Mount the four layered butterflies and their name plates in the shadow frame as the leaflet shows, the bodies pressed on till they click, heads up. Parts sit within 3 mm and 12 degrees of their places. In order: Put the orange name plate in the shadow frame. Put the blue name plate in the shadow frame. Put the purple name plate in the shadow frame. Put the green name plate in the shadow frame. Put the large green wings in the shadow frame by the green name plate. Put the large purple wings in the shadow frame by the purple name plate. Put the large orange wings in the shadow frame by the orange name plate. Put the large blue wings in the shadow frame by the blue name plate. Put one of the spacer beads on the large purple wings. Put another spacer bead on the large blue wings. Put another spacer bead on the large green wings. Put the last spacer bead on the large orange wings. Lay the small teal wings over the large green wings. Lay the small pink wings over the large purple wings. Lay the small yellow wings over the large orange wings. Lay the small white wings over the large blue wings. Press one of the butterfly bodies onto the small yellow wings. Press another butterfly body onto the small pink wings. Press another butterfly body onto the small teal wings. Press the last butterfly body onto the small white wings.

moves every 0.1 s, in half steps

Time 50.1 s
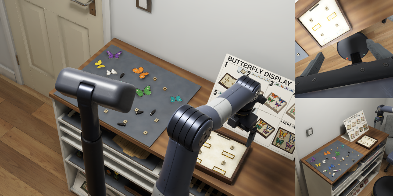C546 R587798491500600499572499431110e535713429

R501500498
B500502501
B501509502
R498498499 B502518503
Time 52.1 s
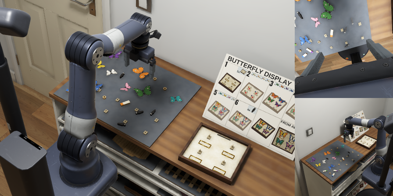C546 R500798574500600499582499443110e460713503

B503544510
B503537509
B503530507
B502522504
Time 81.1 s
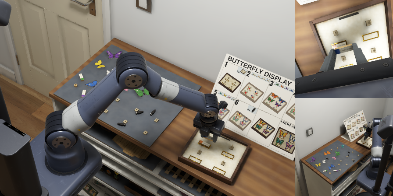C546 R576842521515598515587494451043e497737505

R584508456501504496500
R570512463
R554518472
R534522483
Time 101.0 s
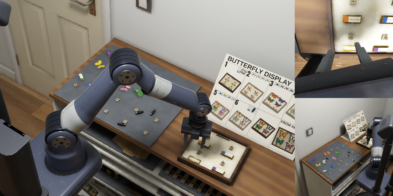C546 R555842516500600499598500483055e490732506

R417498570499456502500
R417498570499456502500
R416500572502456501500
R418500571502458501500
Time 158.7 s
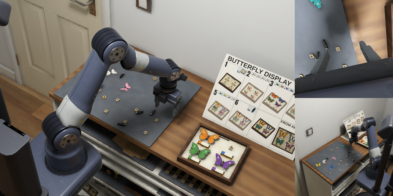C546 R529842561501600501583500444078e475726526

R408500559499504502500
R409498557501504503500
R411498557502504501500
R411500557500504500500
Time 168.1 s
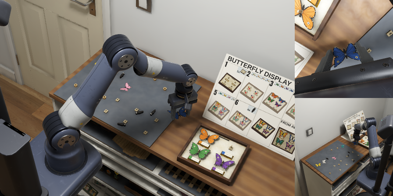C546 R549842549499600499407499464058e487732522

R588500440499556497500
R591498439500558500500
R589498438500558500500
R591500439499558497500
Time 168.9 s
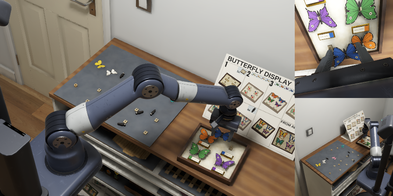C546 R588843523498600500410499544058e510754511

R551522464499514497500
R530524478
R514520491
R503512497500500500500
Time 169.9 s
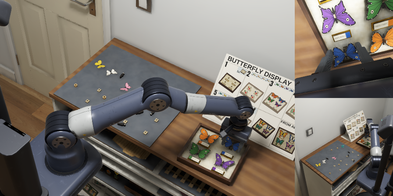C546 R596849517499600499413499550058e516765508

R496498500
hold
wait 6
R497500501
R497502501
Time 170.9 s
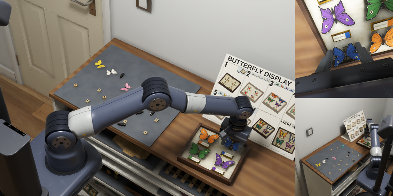C546 R596849517499600499413499550058e516764508

R497504501
R498504499500502500500
R498504499
R498502499
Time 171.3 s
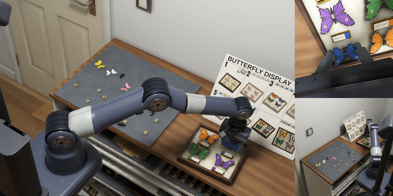C546 R596850517499600499414499550058e516765509

R498502499
R498504499
R498506499
R498506499
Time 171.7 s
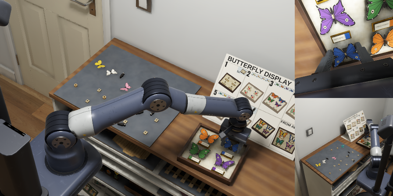C546 R595851517499600499414499550058e516766509

R498506499
R497506501
R497508501
R498506499
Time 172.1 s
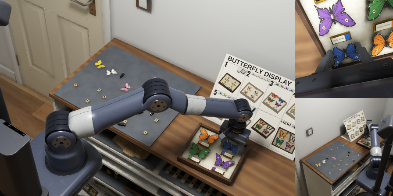C546 R595853517499600499414499550058e516766509

R498506499
R498504499
hold
hold
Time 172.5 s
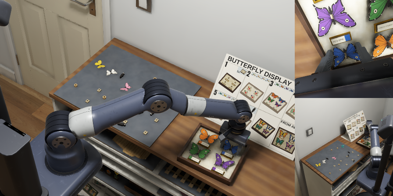C546 R595854517499600499414499550058e517767509

R498498499500500500510
R498498499500500500507
hold
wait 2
R497488501
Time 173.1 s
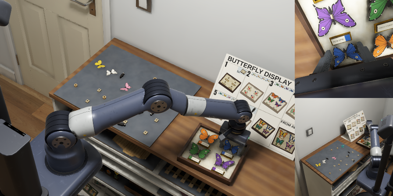C546 R595854517499600499414499550065e517767509

R497476501500500500461
R490464505
R474458511
R449458525500496500500
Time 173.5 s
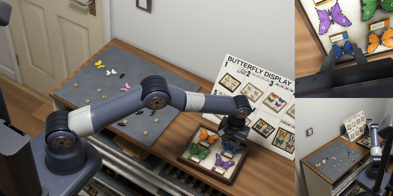C546 R594849518499600499414499550043e514761509

R429466539500494500500
R415476546500492500500
R407484550500490500500
R406492549500488500500
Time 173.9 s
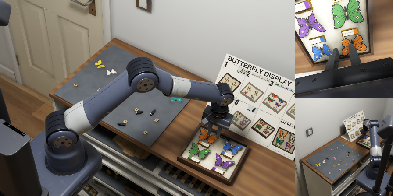C546 R576842528499600499411500545026e502745513

R406496547500488500500
R408496548500488500500
R407498550502488501500
R405500551502486501500
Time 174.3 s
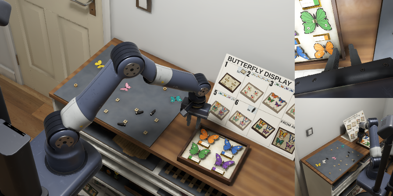C546 R555842540500600499407500536026e490734518

R407498550500486500500
R407498550499488502500
R408500548501488503500
R407500550502488501500
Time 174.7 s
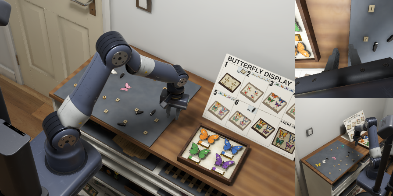C546 R535842551500600499404500527026e479727522

R406498549502488501500
R407498550500488500500
R407500550500486500500
R407500550502486501500
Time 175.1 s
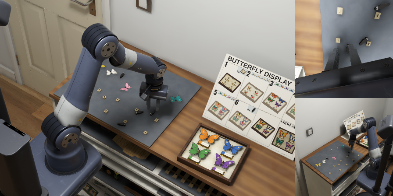C546 R515842562500600499401501517026e468723526

R408498548502488501500
R407498550501488503500
R405500551501488503500
R407500550502488501500
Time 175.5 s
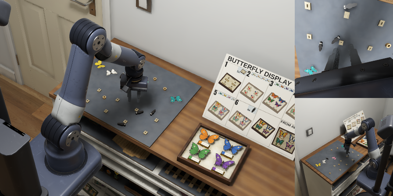C546 R495842574500600500400500507026e458720529

R407500550500486500500
R410502549500488500500
R411508547501488503500
R421518542501490503500
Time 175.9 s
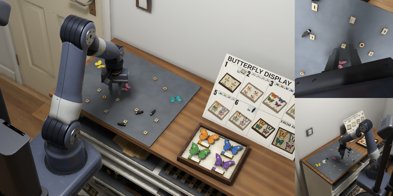C546 R474843585501600500400501498026e450720534

R434528536
R454532525502498501500
R475532514
R491524505
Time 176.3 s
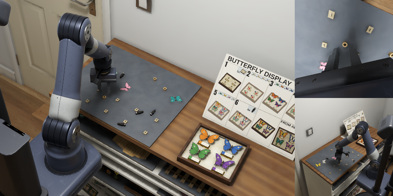C546 R464850591501600500400501495026e447723542

R500514500
R501506498
hold
hold
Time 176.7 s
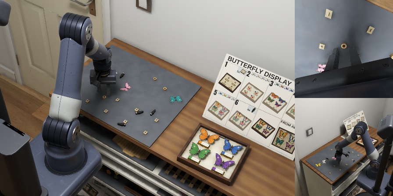C546 R463852591500600500400500495026e448724543

hold
hold
hold
R503500497
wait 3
R501506498
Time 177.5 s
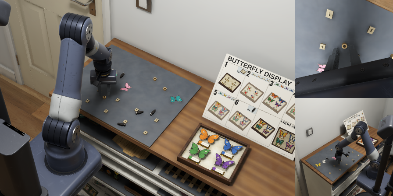C546 R464852591500600500400500495026e448724543

R498512499
R498518499
R499522497
R499518497
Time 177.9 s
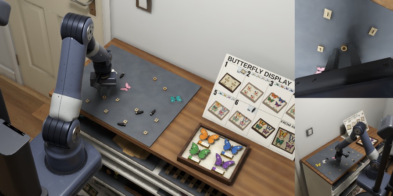C546 R464856591500600500400500495026e449726546

R500510500
R501504498
hold
hold
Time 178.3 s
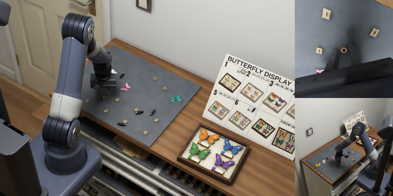C546 R463857591500600500400500495026e449727547

R501500498500500500474
hold
hold
hold
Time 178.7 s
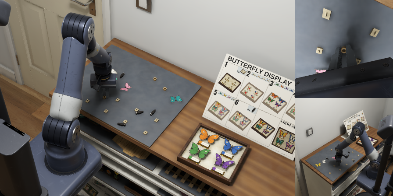C546 R464858591500600500400500495014e449727547

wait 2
R499488497
R501476498
R510460491500498500500
R522450483
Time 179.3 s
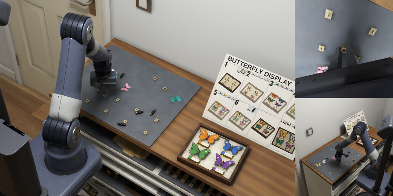C546 R464853590500600500400500494014e448725543

R544450466500494500500
R567456451500488500500
R580468443500484500500
R584480438498480499500
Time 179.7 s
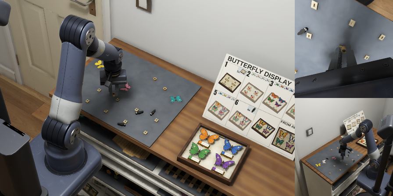C546 R477843581500600501401500487014e451720532

R584492438498478499500
R587496437498478499500
R587498437499478497500
R587500437499478497500
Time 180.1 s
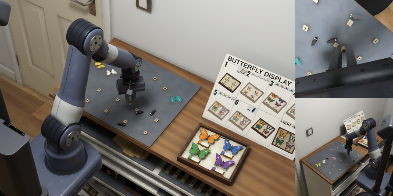C546 R496842567499600500404500470014e458719526

R585500437500478500500
R587500437500478500500
R586500439499480497500
R584500438499480497500
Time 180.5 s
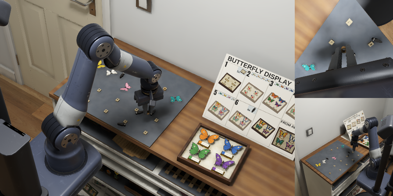C546 R514842554499600501410500455014e467721521

R585500437498478499500
R587500437498478499500
R585500441498478499500
R586500439500478500500
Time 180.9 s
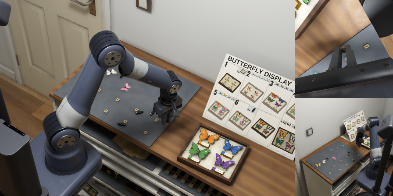C546 R533842540499600500419499441014e477724517

R584500438501478498500
R585500437499478497500
R584498438498480499500
R584498440500480500500
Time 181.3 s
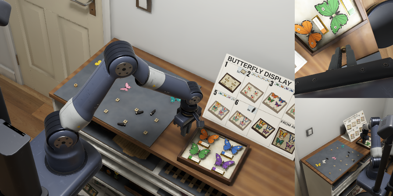C546 R552842526499600500430499429014e488730511

R584500438500478500500
R584500438500478500500
R582500440499480497500
R582502440499480497500
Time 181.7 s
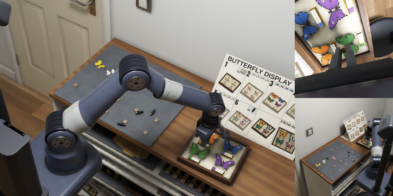C546 R571842513499600500443499418014e499739505

R575508446500486500500
R566514453500490500500
R546518464
R528520477
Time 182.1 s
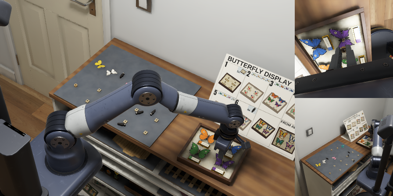C546 R585845502498600500450499414014e509751501

R514518491
R503512497
hold
R497500501
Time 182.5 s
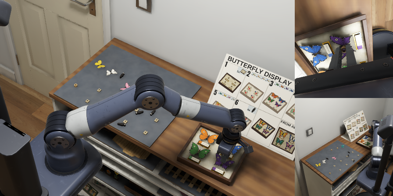C546 R587848501498600500450499414014e510753500

hold
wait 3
R496498500
hold
hold
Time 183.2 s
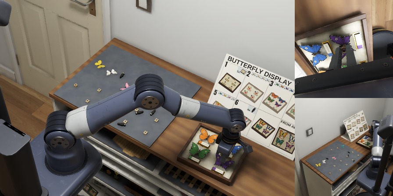C546 R586848501499600500449499414014e510753500

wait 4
R497500501
R496502500
R496502500
R496502499
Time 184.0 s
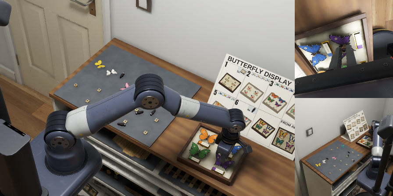C546 R586849501499600500449499414014e510753500

R496504499
R498504499
R498504499
hold
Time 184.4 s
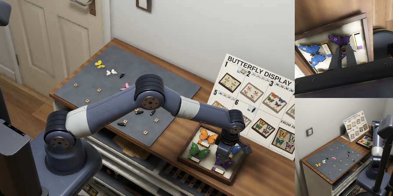C546 R586850501499600500449499414014e510753500

R498504499
R497506501
R497508501
R498508499
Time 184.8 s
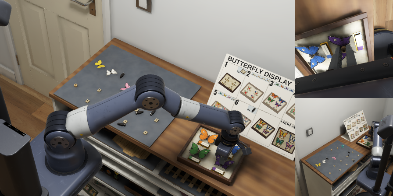C546 R586851501499600500449499414014e511754500

R498508499
R498508499
R498506499
hold
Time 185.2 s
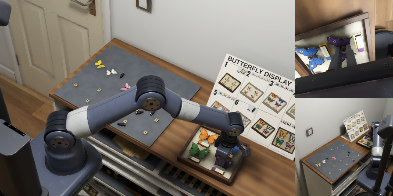C546 R586853501499600500449499414014e511755500

hold
hold
R497498501501500498510
R497498501501500498507
